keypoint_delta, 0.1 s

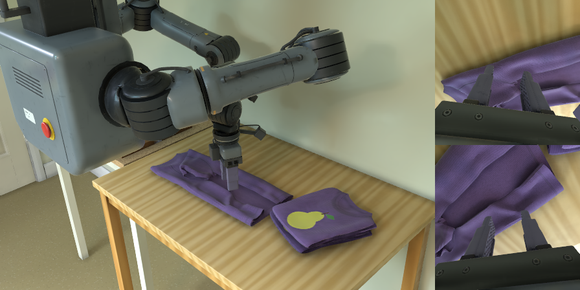R -5 695 1087, 2 100 1, 28 1 -96, 44. L -6 686 1281, -2 100 -1, 30 0 -95, 44. Base. Camera 777, -3 47 88, 100 5 0

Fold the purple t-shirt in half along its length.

R503500493496501495506501508 L516501487504500506495500493 B500500500
